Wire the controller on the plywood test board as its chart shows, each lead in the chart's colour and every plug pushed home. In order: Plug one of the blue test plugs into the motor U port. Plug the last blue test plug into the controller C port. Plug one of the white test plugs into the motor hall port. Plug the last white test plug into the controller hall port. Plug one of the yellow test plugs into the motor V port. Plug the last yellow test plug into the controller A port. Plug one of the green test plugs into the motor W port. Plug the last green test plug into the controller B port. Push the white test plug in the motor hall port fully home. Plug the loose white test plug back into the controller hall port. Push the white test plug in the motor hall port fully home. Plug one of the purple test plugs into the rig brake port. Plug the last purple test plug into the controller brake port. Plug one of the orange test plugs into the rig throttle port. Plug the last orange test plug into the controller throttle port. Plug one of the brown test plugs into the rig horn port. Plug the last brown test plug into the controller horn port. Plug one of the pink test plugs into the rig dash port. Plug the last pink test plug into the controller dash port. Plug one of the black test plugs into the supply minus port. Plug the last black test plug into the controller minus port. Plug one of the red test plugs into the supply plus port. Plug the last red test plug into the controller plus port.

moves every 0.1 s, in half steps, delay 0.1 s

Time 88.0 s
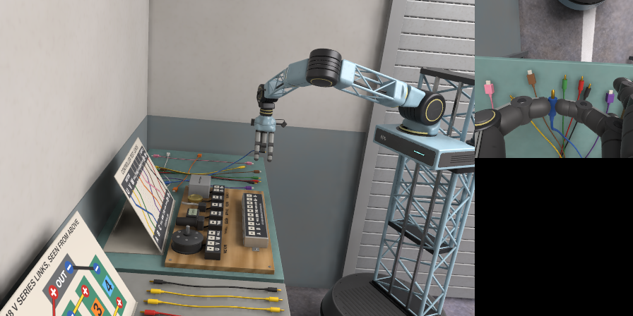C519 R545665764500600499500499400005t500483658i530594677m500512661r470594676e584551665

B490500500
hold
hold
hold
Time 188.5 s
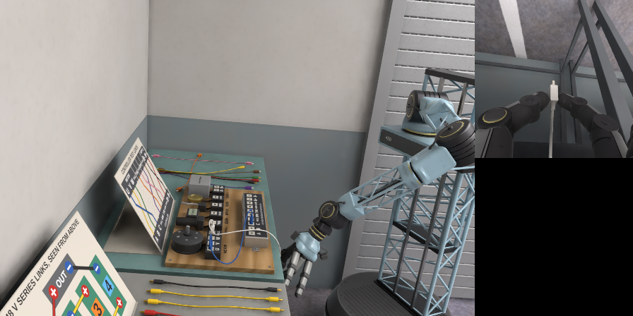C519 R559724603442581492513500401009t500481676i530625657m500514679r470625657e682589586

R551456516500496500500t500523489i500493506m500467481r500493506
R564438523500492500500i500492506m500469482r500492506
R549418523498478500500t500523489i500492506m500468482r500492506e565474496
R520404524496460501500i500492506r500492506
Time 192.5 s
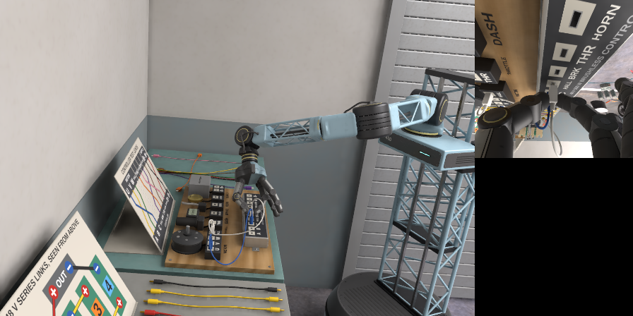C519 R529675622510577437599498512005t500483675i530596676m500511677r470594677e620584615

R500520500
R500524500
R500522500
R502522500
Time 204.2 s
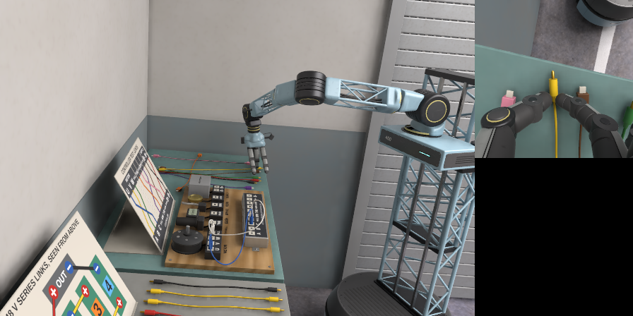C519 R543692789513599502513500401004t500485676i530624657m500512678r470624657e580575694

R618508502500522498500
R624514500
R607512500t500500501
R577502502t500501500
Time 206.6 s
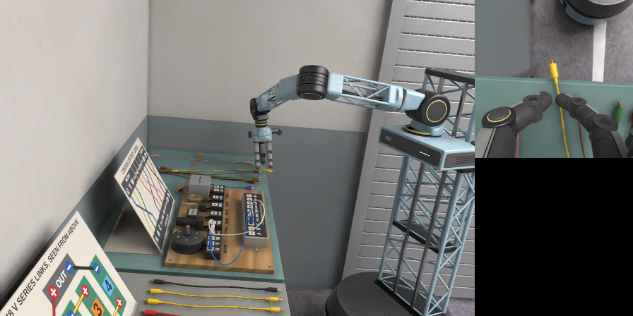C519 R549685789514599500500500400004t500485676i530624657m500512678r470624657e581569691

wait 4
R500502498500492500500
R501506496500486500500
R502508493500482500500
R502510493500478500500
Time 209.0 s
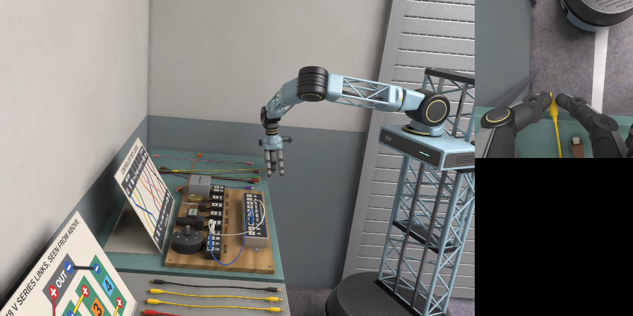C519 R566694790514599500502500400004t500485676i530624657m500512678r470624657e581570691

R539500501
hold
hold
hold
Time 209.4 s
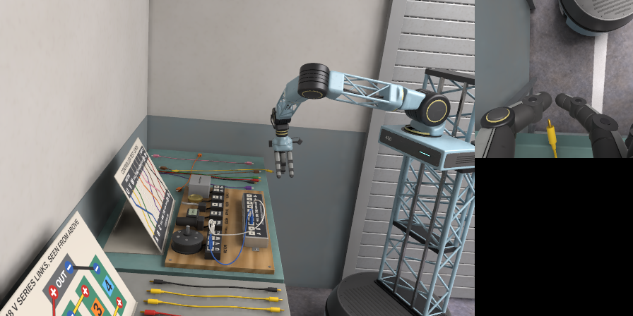C519 R575695790514599500501500400004t500485676i530624657m500512678r470624657e581567691

R500482500
R496464499
R473462499
R448472498500502500500
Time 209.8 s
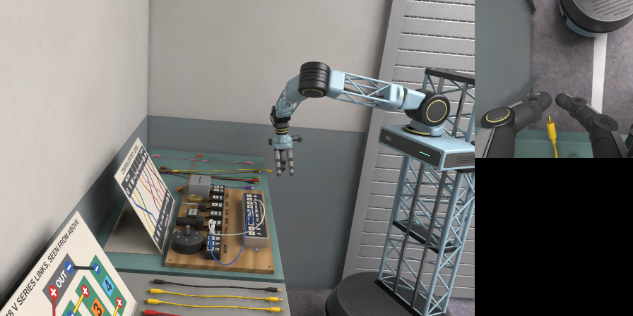C519 R575691790514599500501500400004t500485676i530624657m500512678r470624657e582565690

R434482500
R430488499
R430490499e497520503
R432492498
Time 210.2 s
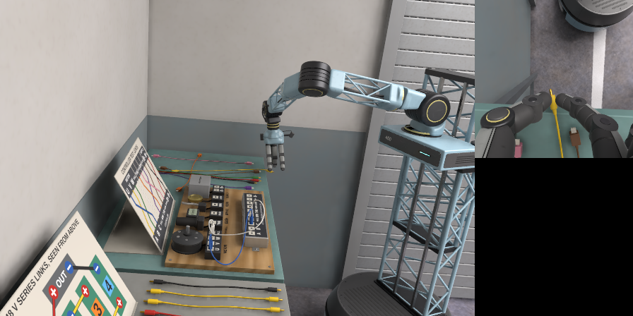C519 R562686789514599500500500400004t500485676i530624657m500512678r470624657e581565690

R446494499
R461494499
R480496501
hold
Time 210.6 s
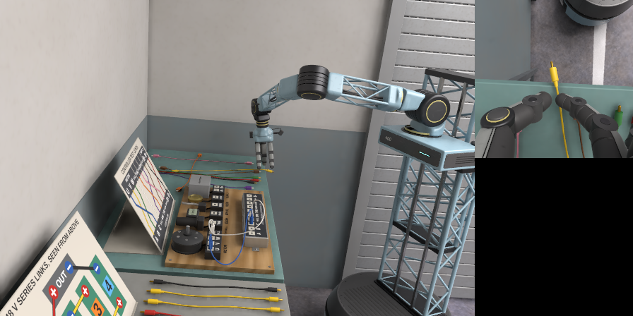C519 R550685789515599500500500400004t500485676i530624657m500512678r470624657e581569691

hold
hold
R501502496500494500500
R500506494500488500500
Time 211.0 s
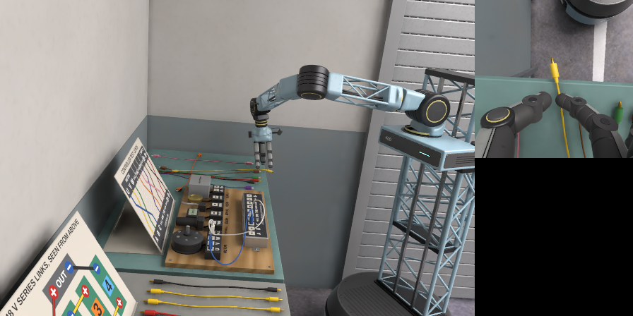C519 R549685790514599500500500400004t500485676i530624657m500512678r470624657e581569692

R502508493500482500500
R504510493500476500500
R504512491500474502500
R502516491500476502500
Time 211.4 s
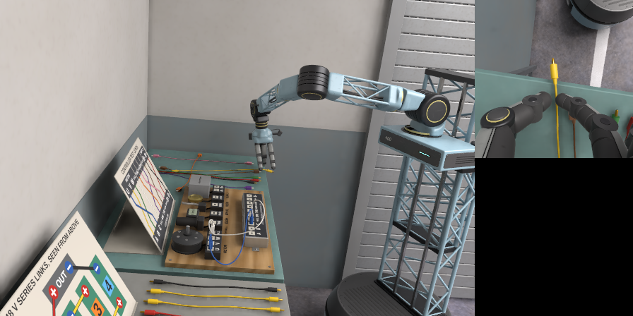C519 R550687788514599502513500401004t500485676i530624657m500512678r470624657e581569690

R500522494500486500500
R501526498500494500500
R500520500
R502510500
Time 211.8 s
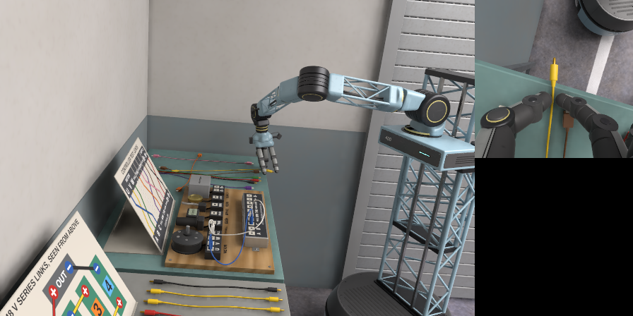C519 R550691787513599503525500403004t500485676i530624657m500512678r470624657e581570689

R500504500
hold
hold
R525502508500504500500t500500501
R548502517500512500500
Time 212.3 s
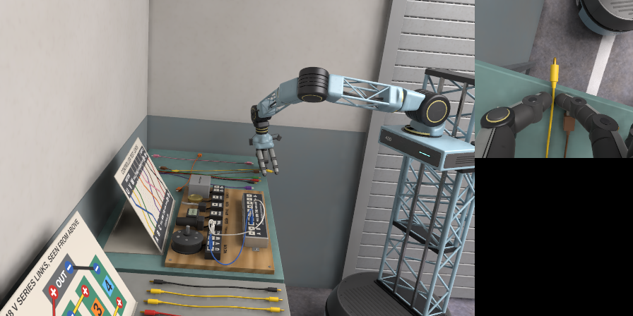C519 R550692787513599504525500403004t500485675i530624657m500512678r470624657e581571689

R541502517500526498500
R527504508500536498500
R548510502500530498500
R581514503500518498500
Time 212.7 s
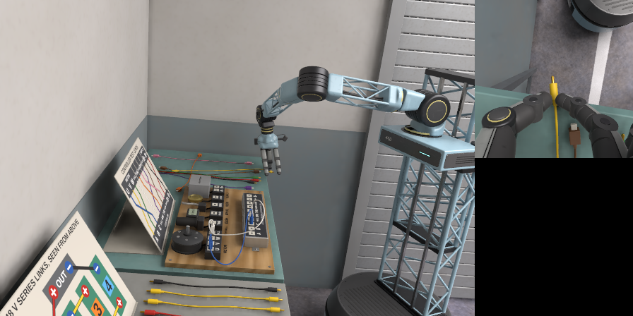C519 R557693789514599501508500400004t500485676i530624657m500512678r470624657e581570691

R587510501
R568504502t500500499
R539498499
hold
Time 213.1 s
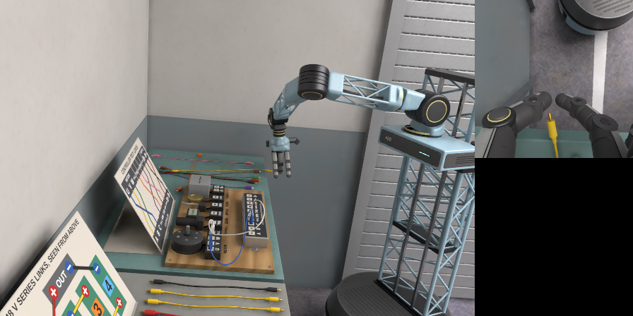C519 R574695790514599500501500400004t500485676i530624657m500512678r470624657e581568690

R500500500
hold
hold
hold
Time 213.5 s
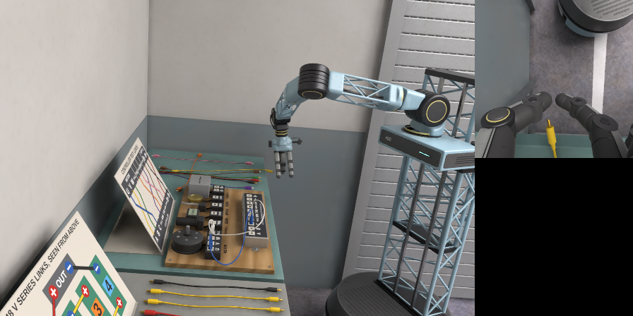C519 R575695789515599500501500400004t500485676i530624657m500512678r470624657e581568690

R485498498502496491500t500496500m500504500
R470496497502492483500t500493500m500507500
R457494494502488477500t500491500m500510500
R453494495503486472500
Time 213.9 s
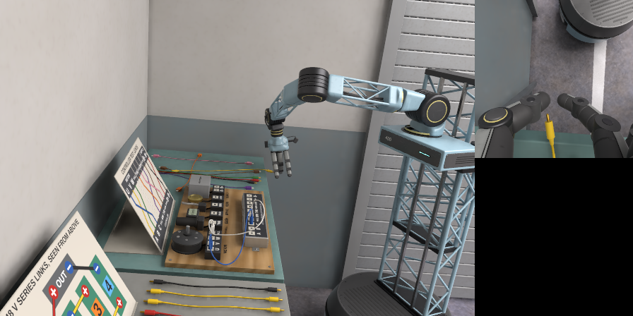C519 R571694789523597502505501400012t500481676i530624657m500517678r470624657e581571689

R451494494505486470500
R451494494505486470500
R451494494505486470500
R453496495505486470500
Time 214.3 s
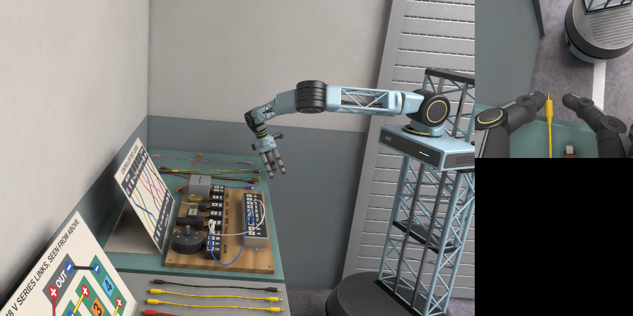C519 R561692788543590508515501401023t500476676i530624657m500523678r470624657e580582687

R462504497503486470500
R473514499504488474500
R495524503502492485500
R514528505500498494500
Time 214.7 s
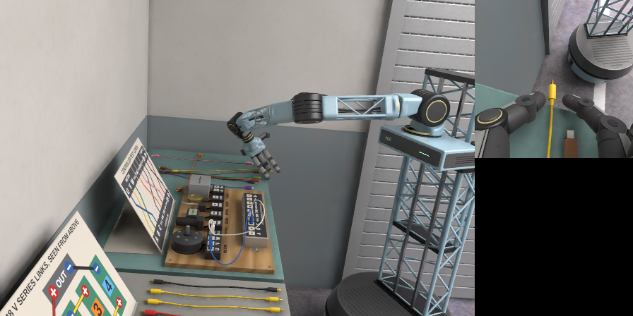C519 R554693788559579516525501403023t500476675i530624657m500523678r470625657e580595691

R515524502r500499501
Rt500497502
hold
Rt500496502
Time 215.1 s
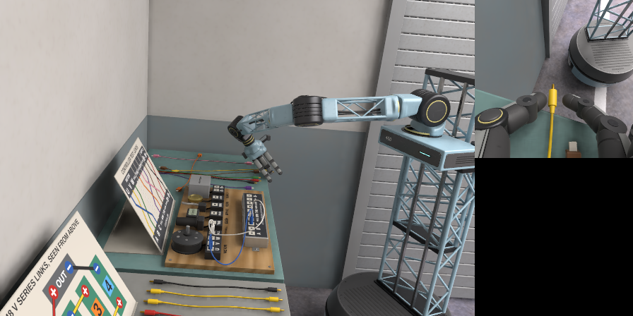C519 R557696789560578516525500403022t500477675i530624657m500523678r470625657e580598692

Rt500499501m500498500r500500499
R498510500t500503501m500495500
R498514500t500504501m500495500
Rt500504500m500495500r500501499
Rt500505500m500495500
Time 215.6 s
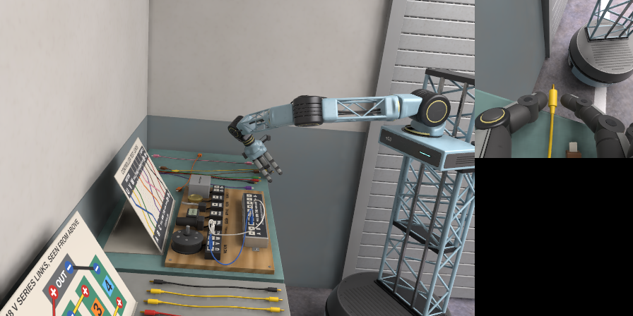C519 R557696789560579515525500403016t500480676i530624657m500519678r470623658e580598692

Rt500505500m500495500
Rt500505500m500495500
Rt500504498i500500501m500493497
R497508497500502502500t500512495i500496503m500480491r500498502
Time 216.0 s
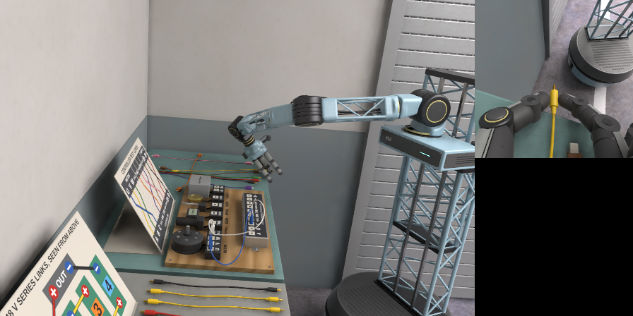C519 R557696789560579515525499403010t500483676i530624657m500516679r470624658e580598692

R501502498500506506500t500520490i500493506m500469483r500494505
R505490497497510513500t500522489i500493506m500466481r500490508
R510476500494518524500t500523489i500492506m500466481
R516460500491524531500i500492506r500492506
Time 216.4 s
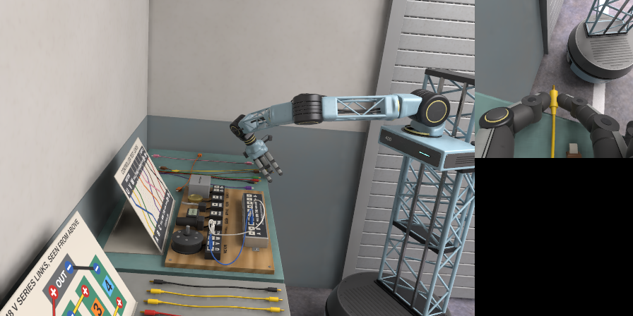C519 R558696789556582512522499403006t500484675i530619661m500513678r470619662e580595692

R518442500491526537500i500492506r500492505
R512424497492524541500t500520491i500492505m500469484r500492505e508388492
R494400493494518543500i500492505m500468482r500492505e517390475
R479382489498512542500i500492505m500469484r500492505e524384471
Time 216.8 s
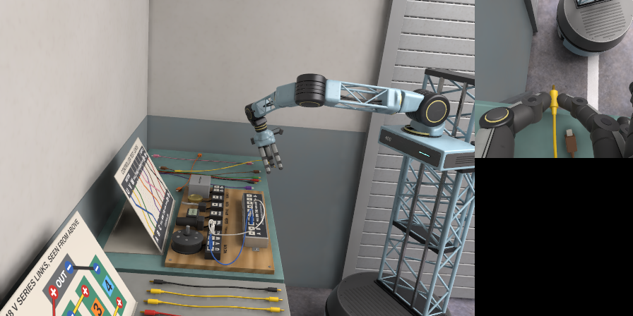C519 R560685788533594499505497400006t500485675i530610668m500514678r470608669e580574691

R469372485499506539500t500514494i500492505m500477489r500492505e532378471
R466370486501502537500t500509496i500491504m500484493r500492504
R462370487502500534500i500493504r500496502
R457372484504500532500i500495502
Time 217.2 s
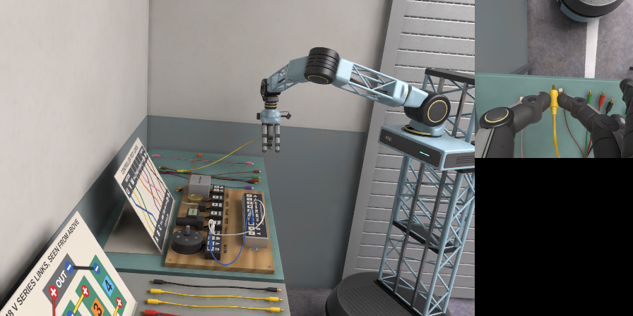C519 R554658785504600497501497400006t500484675i530600674m500514678r470599675e587548684

R448378480503502530500i500496502r500499500
R434388475501502529500i500498500
R420400470500500525500t500511496i500499500m500482493e532450480
R409410467499500523500r500498500e524468482
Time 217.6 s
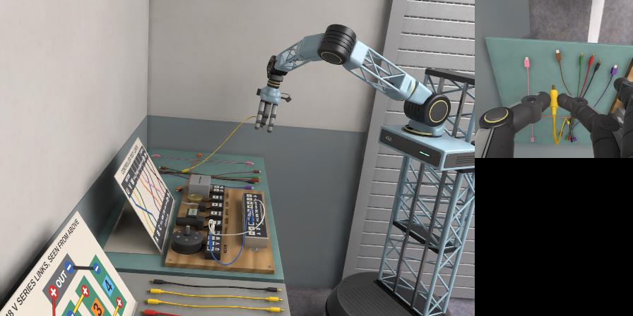C519 R544635782483599499500499400007t500484675i530595677m500514678r470597676e597529679

R402416463499500521500m500482492
R401416465500500518500t500514495i500501500m500479490
R401416465500500518500t500516493m500475488
R400418463499498519500t500518492m500472486
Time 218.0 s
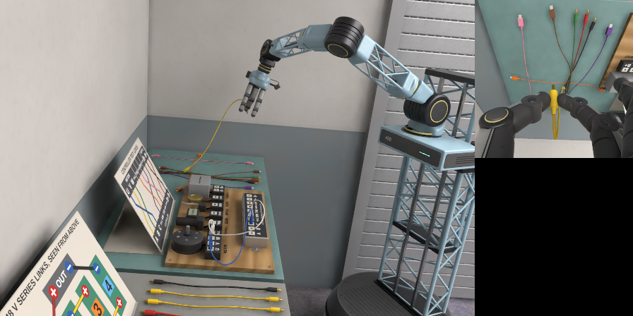C519 R521613774466594500500500400006t500484675i530594676m500514678r470594676e601523676

R400418463499498521500t500520490m500469483
R401418465499500521500t500522489m500466481
R401418465501500520500
R401418465501500520500
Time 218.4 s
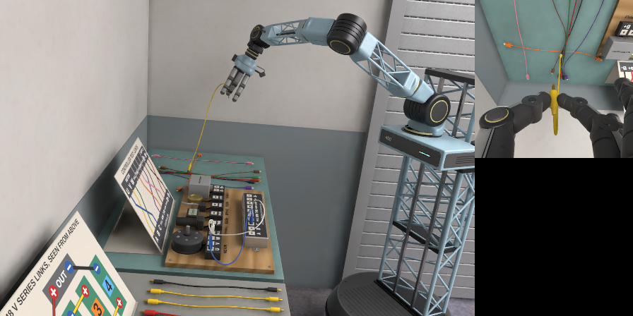C519 R499595766454589499501499400006t500485675i530595676m500514678r470594676e603520676

R401418465499500521500e492506510
R401420465499500519500
R412430468500500516500
R426442475500500516500
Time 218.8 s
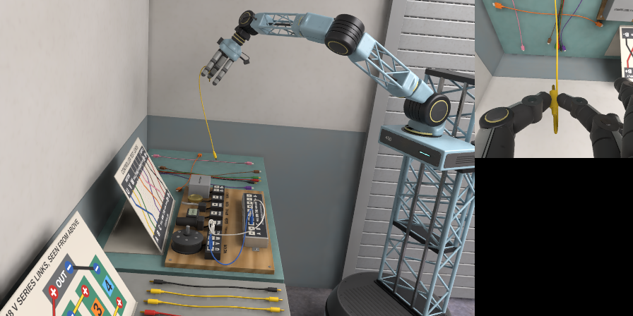C519 R477577759443582499500500400005t500485675i530595676m500514678r470594676e601522679

R446454481499498515500
R462468487500498510500
R478484493500500506500
Rt500520491i500499500m500468483
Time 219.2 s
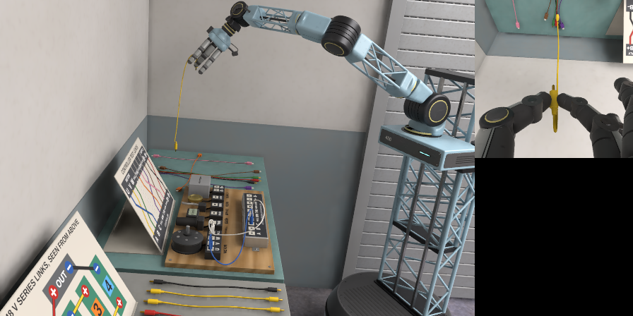C519 R464566754437577499501500400005t500485675i530595676m500514678r470594676e599523683

Rt500518492m500471485r500499501
Rt500512495i500497501m500479490r500497502
Rt500509497m500484493r500498501
R502500500i500499500r500499500
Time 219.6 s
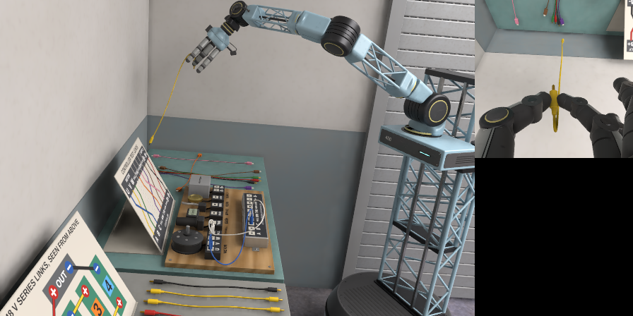C519 R463566754436577499501499400006t500484675i530594677m500514678r470594677e599523683

R518500498500500498500i500501500r500501499
R542498496500500494500
R570496491501500487500
R594496487501500481500t500512495i500501500m500481491r500501500
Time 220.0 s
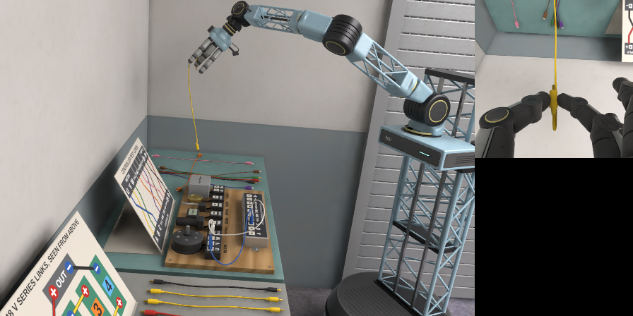C519 R467566753437578499501499400007t500484676i530594677m500514678r470593677e601521681

R614500484501500477500t500515494m500477489r500501500
R626498483500500475500t500517492m500474486
R632498484500500473500t500519491m500470484
R634498483501500471500t500521490m500467482
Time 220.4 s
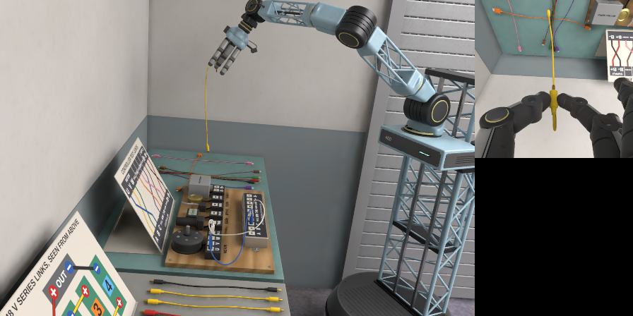C519 R491566750448585499501500400006t500484675i530595677m500514678r470594676e611512671

R634500483501500469500t500522490m500466481e545476456
R633500481501500469500
R631500482501500469500
R632498484501500471500
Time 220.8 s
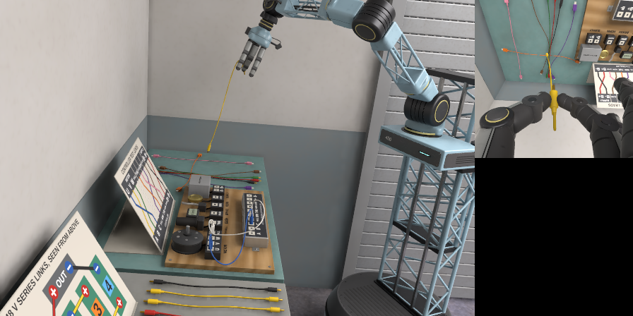C519 R520566746465594499501500400005t500485675i530595677m500514678r470594676e622505660

R634498483501502471500
R633500481501502469500
R631500482501500469500
R632500484501500469500
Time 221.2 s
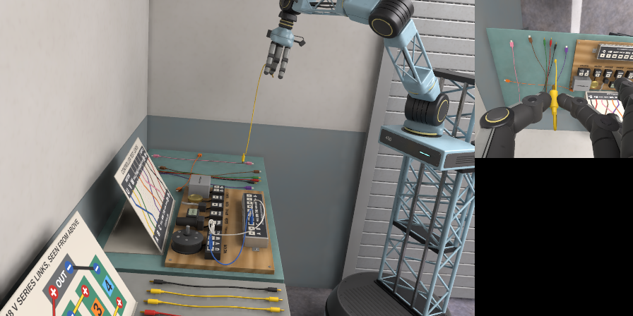C519 R549566742483599500500500400005t500485675i530595677m500514678r470594676e633501652

R634500483501500469500
R634500483501500471500
R631506480501500471500
R626516477501502469500
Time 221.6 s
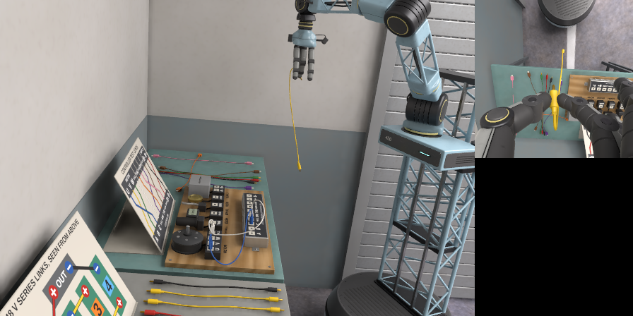C519 R574566739500600500501500400005t500485675i530595677m500514678r470594676e644499644

R595550468499502471500
R553590458501500477500
R513616453500500482500
R486622452501500487500
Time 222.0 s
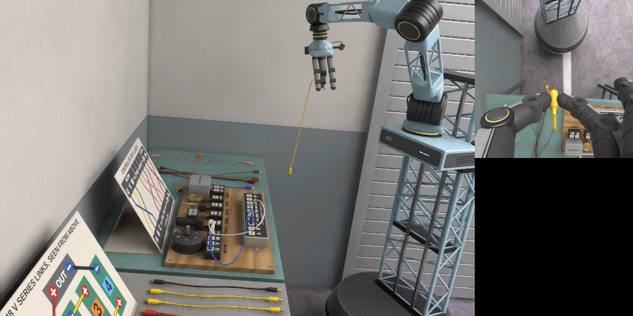C519 R598577731519598500501500400005t500485675i530595677m500514678r470594676e648503634

R474624455500500492500
R474624455500500492500
R476610461
R479592466499500496500
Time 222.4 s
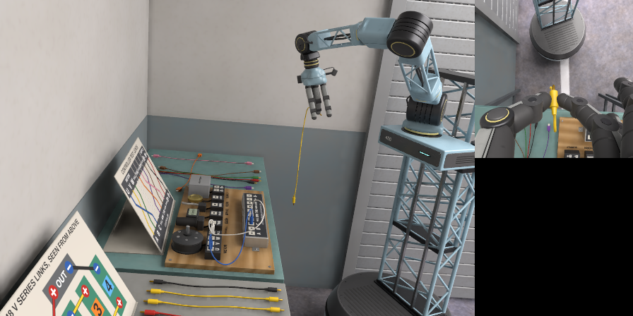C519 R594603721528596501501500400005t500485675i530595677m500514678r470594676e640516627

R485570475
R489550482500500500500
R493528489
Rt500520490m500467482
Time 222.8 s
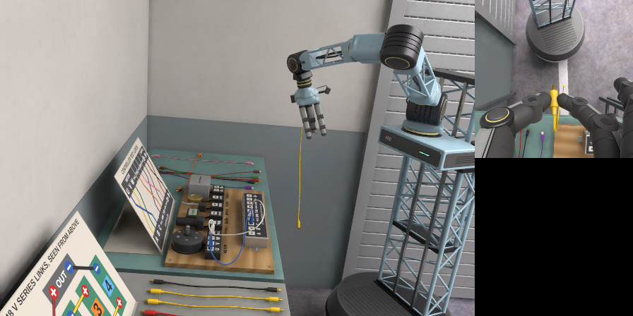C519 R591620715531595501501500400005t500485675i530595677m500514678r470594676e636525624

Rt500518491i500499500m500470484r500499500
Rt500513495i500498500m500478490r500498501
Rt500509497m500484493
hold
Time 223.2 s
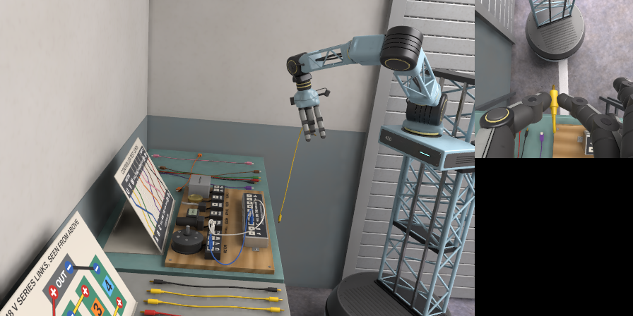C519 R590621715530595501501500400006t500485675i530593677m500514678r470593677e636526624

R500500494i500501500r500501500
R500500473
R499500447
R498502418
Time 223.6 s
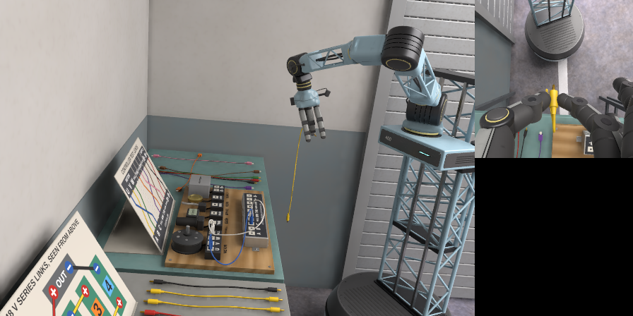C519 R590621713530595501501500400007t500484676i530594677m500514678r470594677e637526622

R496502394498500500500
R496502377t500512495i500501499m500481492e572514449
R496504369499500502500t500514493m500478489r500501499
R497504365t500517492m500474487
